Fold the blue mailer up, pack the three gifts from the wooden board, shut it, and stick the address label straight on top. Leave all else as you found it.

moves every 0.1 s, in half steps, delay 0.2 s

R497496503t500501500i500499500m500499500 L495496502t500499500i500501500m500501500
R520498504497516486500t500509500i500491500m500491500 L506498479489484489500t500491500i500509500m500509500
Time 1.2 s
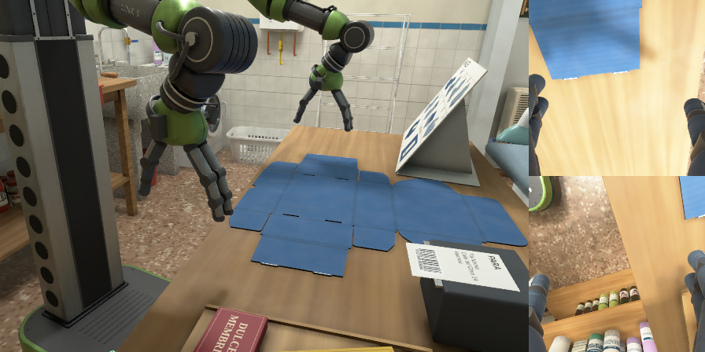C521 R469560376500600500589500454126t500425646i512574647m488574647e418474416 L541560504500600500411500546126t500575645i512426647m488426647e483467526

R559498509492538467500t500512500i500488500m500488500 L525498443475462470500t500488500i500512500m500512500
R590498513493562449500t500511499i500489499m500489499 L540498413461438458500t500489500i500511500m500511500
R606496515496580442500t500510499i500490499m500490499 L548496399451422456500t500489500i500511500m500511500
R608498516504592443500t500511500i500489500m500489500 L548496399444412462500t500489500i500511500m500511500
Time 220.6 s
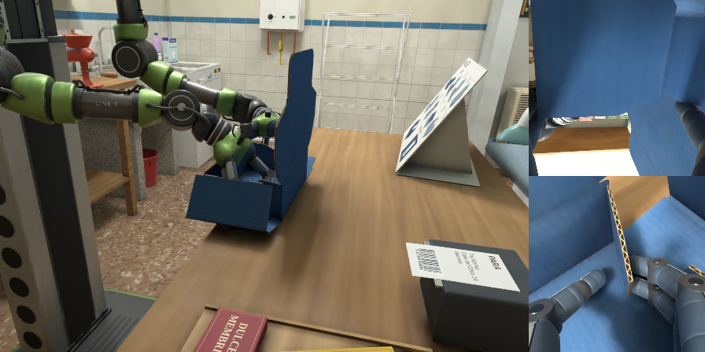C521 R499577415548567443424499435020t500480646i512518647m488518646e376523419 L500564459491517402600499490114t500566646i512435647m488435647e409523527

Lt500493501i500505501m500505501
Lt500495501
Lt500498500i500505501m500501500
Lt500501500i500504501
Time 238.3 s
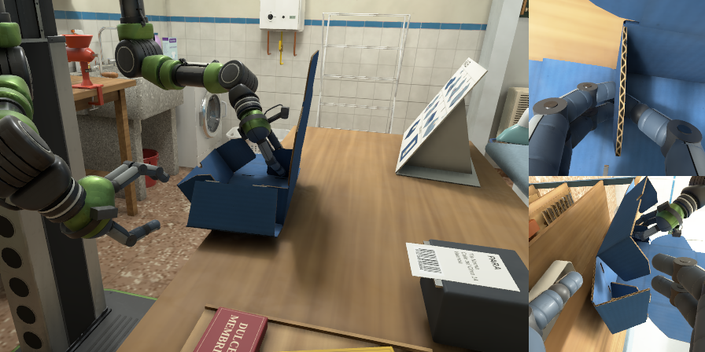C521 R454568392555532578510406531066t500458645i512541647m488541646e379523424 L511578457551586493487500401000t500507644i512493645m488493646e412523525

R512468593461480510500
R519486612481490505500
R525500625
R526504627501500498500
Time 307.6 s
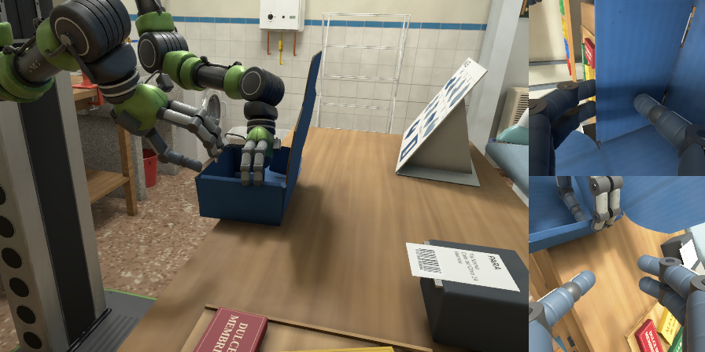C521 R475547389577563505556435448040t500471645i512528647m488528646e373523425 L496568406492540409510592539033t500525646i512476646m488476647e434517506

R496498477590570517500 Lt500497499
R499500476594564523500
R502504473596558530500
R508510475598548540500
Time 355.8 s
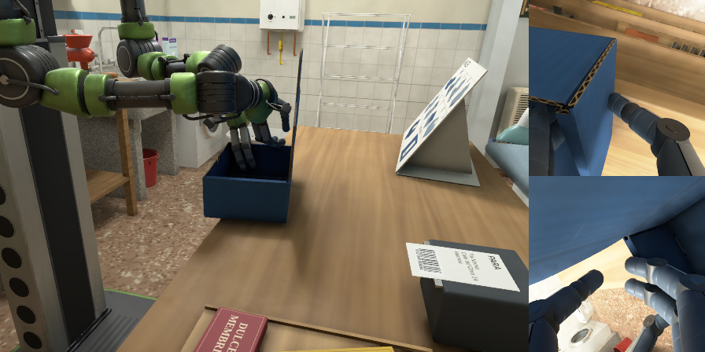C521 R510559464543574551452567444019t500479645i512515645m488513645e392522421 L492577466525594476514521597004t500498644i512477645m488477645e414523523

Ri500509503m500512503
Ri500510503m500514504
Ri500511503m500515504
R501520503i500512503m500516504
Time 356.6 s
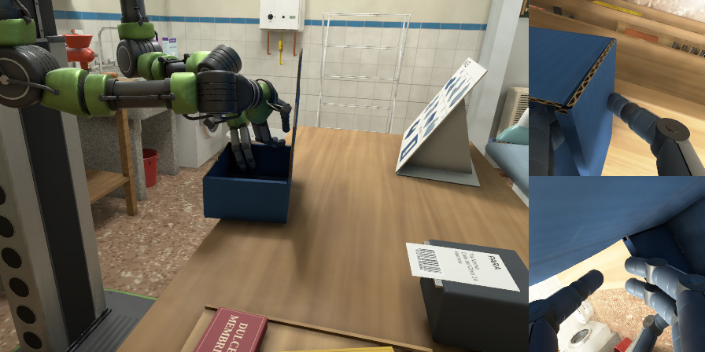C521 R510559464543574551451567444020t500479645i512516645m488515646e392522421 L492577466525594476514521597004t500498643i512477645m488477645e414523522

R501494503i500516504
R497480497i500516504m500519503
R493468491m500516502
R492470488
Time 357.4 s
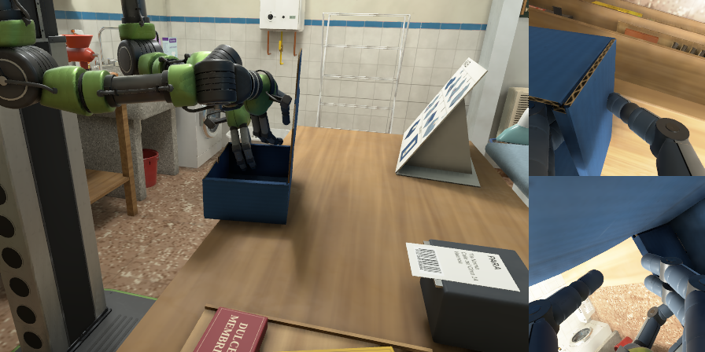C521 R510554463543574551452567444037t500479645i512531649m488534649e391523421 L492577466525594476514521597004t500498643i512477645m488477645e413523523

R497498497498500499500m500494499
R486484460491490494500 Lt500483490i500514496
R471468413482476486500
R459460373466456477500
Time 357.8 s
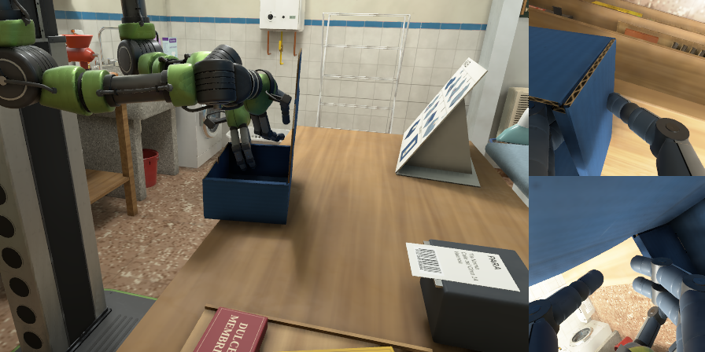C521 R510553463544574551452567444026t500479645i512521647m488522647e390523421 L492577466525594476514521597004t500498643i512477645m488477645e413523523

R454462358452436470500
R455470352443422466500
R453480351439418464500t500497500i500503500m500502500
R451486350436434461500t500489500i500511500m500511500 L509500495500502500500
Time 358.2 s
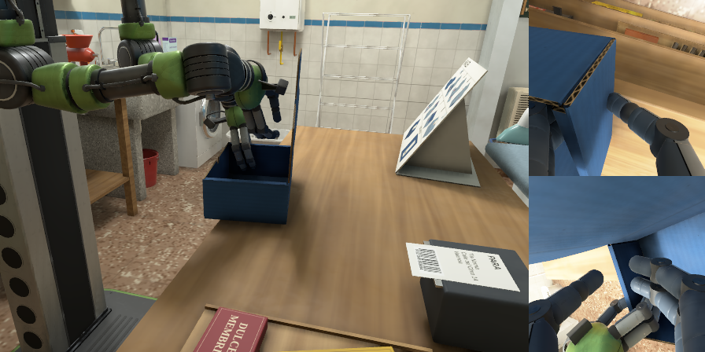C521 R504548444542578547475560424025t500479645i512520646m488520647e391523419 L492577466525594476515521597004t500498644i512477645m488477645e413523523

R448490351435456452500t500481500i500519500m500519500 L519500486
R445492354428472443500t500476500i500525500m500525500 L537500472500506500500
R443494358417478438500t500474500i500527500m500527499 L555498460500508500500
R442494373406470444500t500480500i500521500m500521499 L571500449500508500500
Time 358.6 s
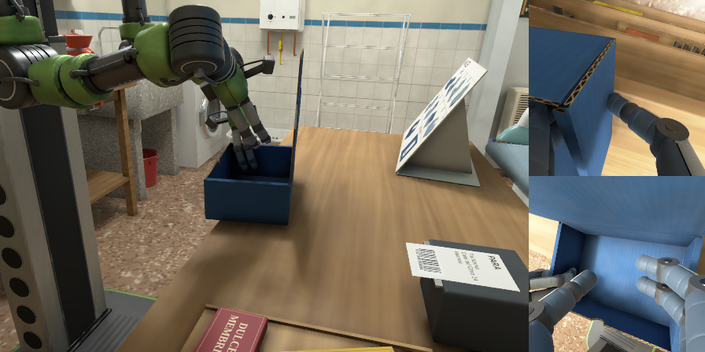C521 R496545417546582533521526406044t500469646i512530647m488530647e395522414 L493577465524594476515521597004t500498644i512477645m488477645e415523522

R442494388398460454500 L577500445500508500500
R442494405395448470500 L577500445500510500500
R441496418396440486500 L577500445498510499500
R443496427399432500500 L577500445498510499500
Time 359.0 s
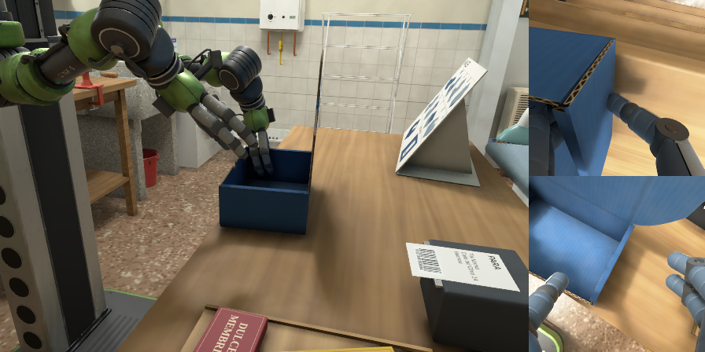C521 R486544393570571502537466413097t500442646i512556647m488556647e383523419 L504577457523594475520520596004t500498643i512477645m488477645e425521512

R446494431402428512500 L577498445498508499500
R448494431408424525500 L567498452500508500500
R446492431411422537500 L556498458500506500500
R442492425419422549500 L537500472t500484491i500515495
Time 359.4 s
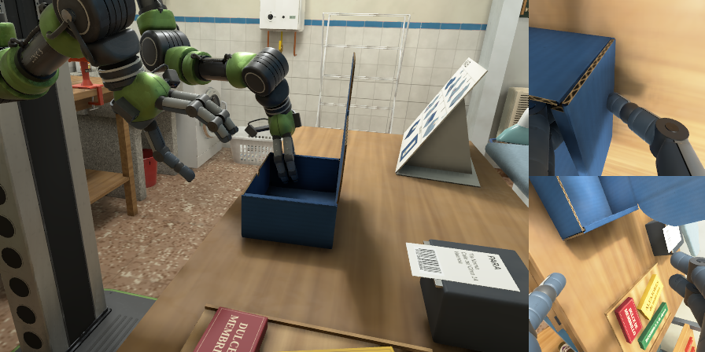C521 R476543379576565490559426468100t500441646i512558647m488558646e377523423 L518577446521594473526521594004t500498643i512477645m488477645e437515502

R439490417428422559500 L524500484499502497500
R432490403443426570500 L511500494499502497500
R422488390457430578500
R415488381476438574500
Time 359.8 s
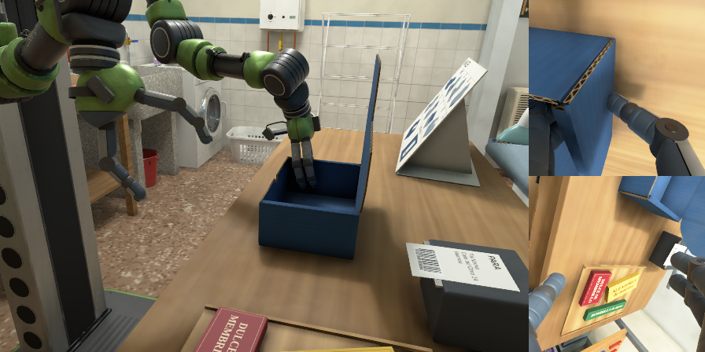C521 R466542365562578489575445535100t500441646i512558647m488558646e379523422 L526577440520594473528521594004t500498644i512477645m488477645e445510495

R411488375491444565500
R408490372491438553500
R406490375486430540500 Lt500486492i500513496m500516495
R427492408486442524500 Lt500494497i500506498m500507498
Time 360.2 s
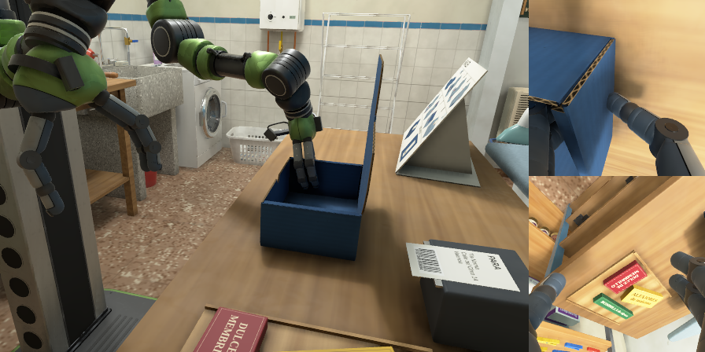C521 R451541345528596493568486572100t500441646i512558647m488558646e389523413 L527577440521594473529521593004t500498644i512477645m488477645e445510495

R459494451 Lt500501500i500499500m500499500
R486496486494488504500 Lt500502500i500498500m500498500
Lt500503500i500497500m500497500
Lt500504500i500497500m500497500
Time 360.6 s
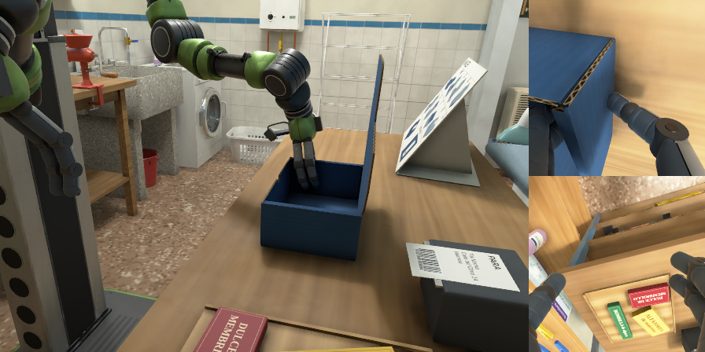C521 R438540328512599494541500591100t500441646i512558647m488558646e390522409 L527577440521594473529521593006t500498644i512476645m488476646e445510495

Lt500518501i500490501m500490501
Lt500530501i500482501m500482500
L497496501i500483501m500484500
Lt500520500i500491500m500491500
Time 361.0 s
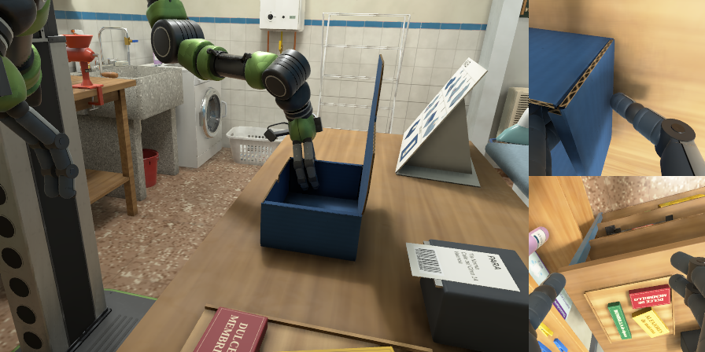C521 R438540328512599493540502592100t500441646i512558647m488558646e390522409 L527577440521594473529521593018t500505644i512471646m488471646e445510495

Li500499500m500499500
Li500504500m500504500
Li500506500m500506500
Li500507500m500507500
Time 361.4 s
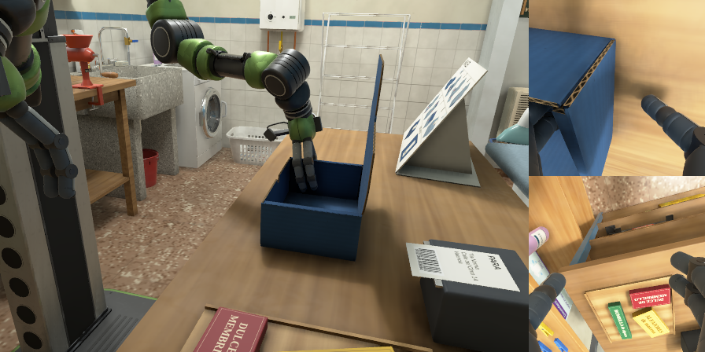C521 R438540328512599493540502592100t500441646i512558647m488558646e390522409 L527577440521594473529521593060t500534645i512456647m488457646e445510495

Li500506500
hold
L499496502
L495470496502496501500
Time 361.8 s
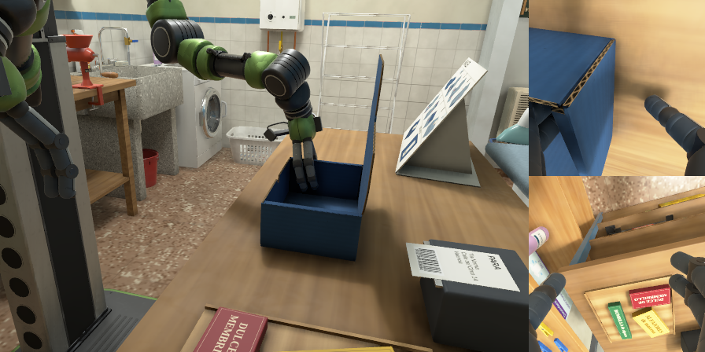C521 R438540328512599493540502592100t500441646i512558647m488558646e390522409 L527577440521594473529521593055t500536645i512463647m488463646e445510495

L491432490503492499500
L489396489502492496500
L492378499498494495500t500498500i500503500m500502500
L497382529496492494500t500495500i500510500m500511500
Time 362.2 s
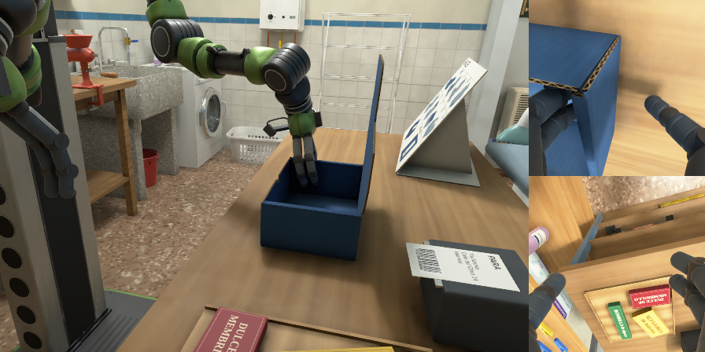C521 R438540328512599493540502592100t500441646i512558647m488558646e390522409 L526572439521594474527520594054t500536645i512465647m488464646e445510495

L501398565498488495500i500505500
L506430608498482495500t500495500i500505500m500505500
L508460639500478496500t500495500i500504500m500503500
L509480659498474495500t500495500
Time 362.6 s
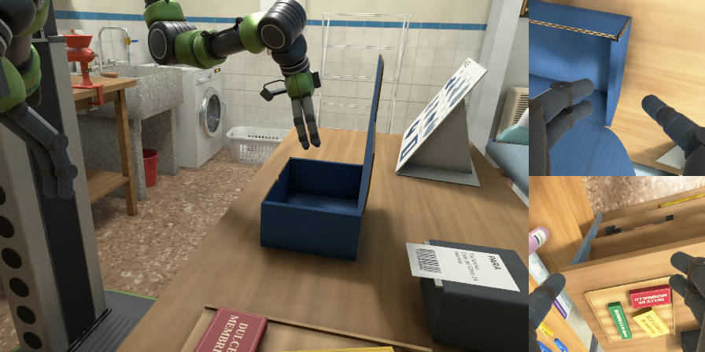C521 R438540328512599493540502592100t500441646i512558647m488558646e390522409 L526552442526593474523520595044t500532645i512471647m488472647e443511497

L507488663499474493500t500497499i500503499m500504499
L507490663499474493500t500499500i500501500m500501500
L508490661500474496500
L508490661500472496500t500500501
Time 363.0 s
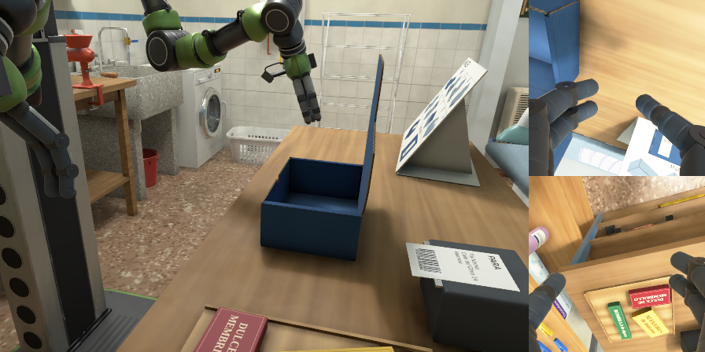C521 R438540328512599493540502592100t500441646i512558647m488558646e390522409 L528546468533592477510521597035t500527645i512475647m488475646e438517509

L508490661498472495500
L508490661499472493500
L507490658499474493500
L503492616500482496500
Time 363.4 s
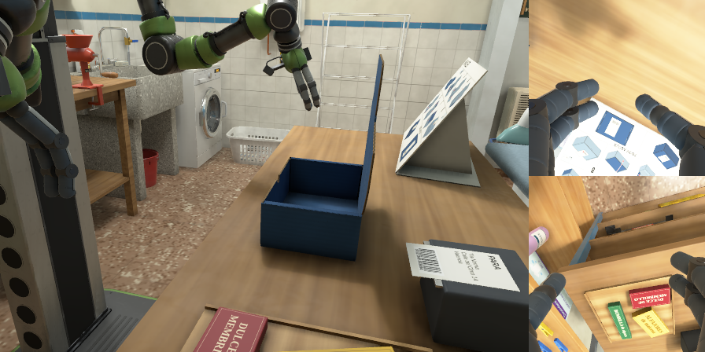C521 R438540328512599493540502592100t500441646i512558647m488558646e390522409 L530545496539590481494523597035t500527646i512475647m488475646e433520518

L500494563499490497500
L499498519
hold
hold
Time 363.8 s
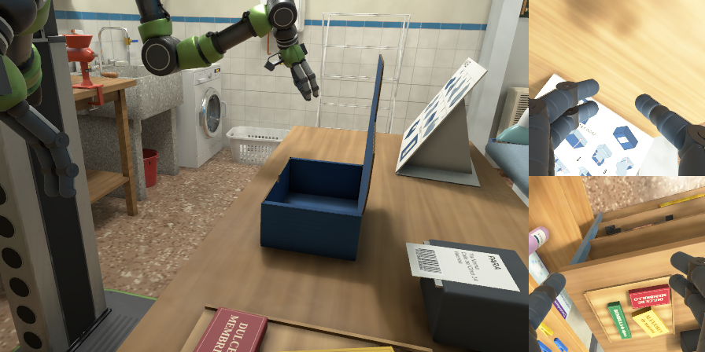C521 R438540328512599493540502592100t500441646i512558647m488558646e390522409 L531543518544589485484524596035t500526646i512475647m488475646e430521523

hold
hold
hold
R498498504 L499498502
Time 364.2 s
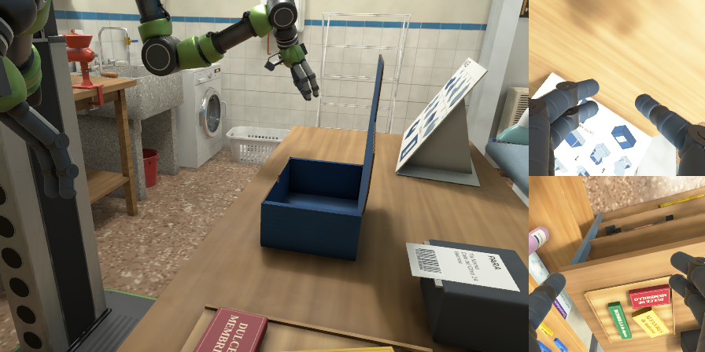C521 R438540328512599493540502592100t500441646i512558647m488558646e390522409 L531543518544589485483524596035t500526646i512475647m488475646e430521524

hold
hold
R497498501
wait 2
B502498500
B509490501
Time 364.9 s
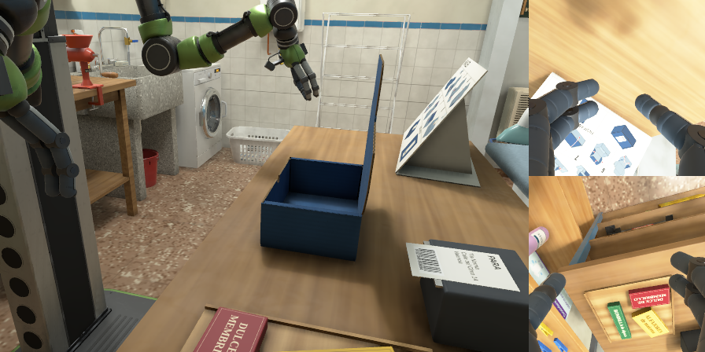C521 R438540328512599493540502592100t500441646i512558647m488558646e390522409 L531543518544589485483524596035t500526646i512475647m488475646e430521523

B519479501
B526472502
B526473502
B518481501
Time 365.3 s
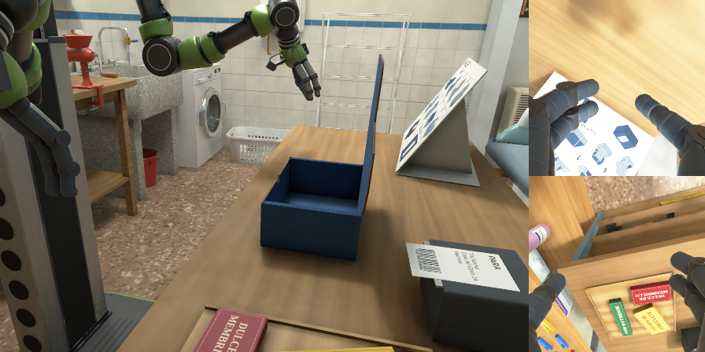C521 R440539325512599492540502592100t500441646i512558647m488558646e392522404 L533543515544588485483525595035t500526646i512475647m488475646e433521518

hold
hold
hold
hold
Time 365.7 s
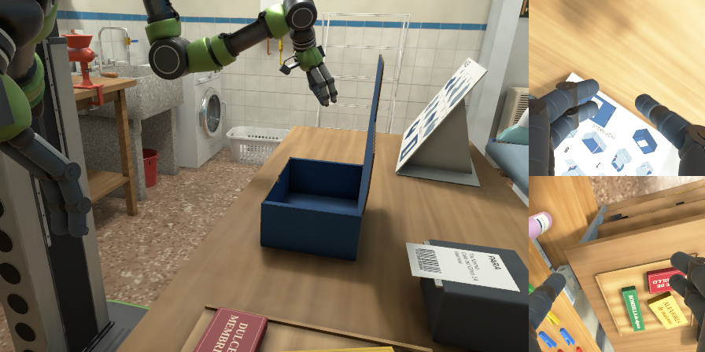C521 R448542311511599494540501592100t500441646i512558647m488558646e398522394 L541544501543589487482523596034t500526646i512475647m488475646e438521509

hold
hold
hold
hold
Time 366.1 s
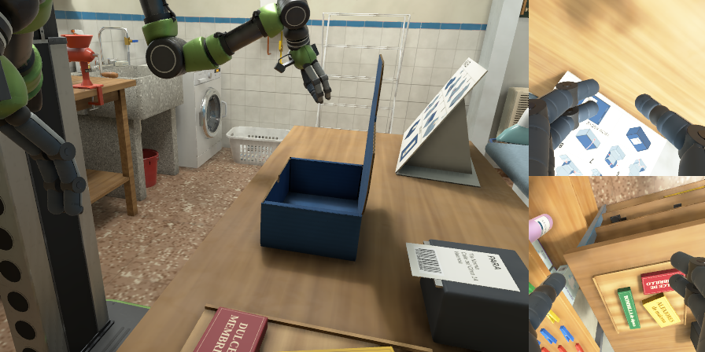C521 R446539315512599492540502592100t500441646i512558647m488558646e398522395 L538543506544589485483525595034t500526646i512475647m488475646e438521509

hold
hold
hold
hold
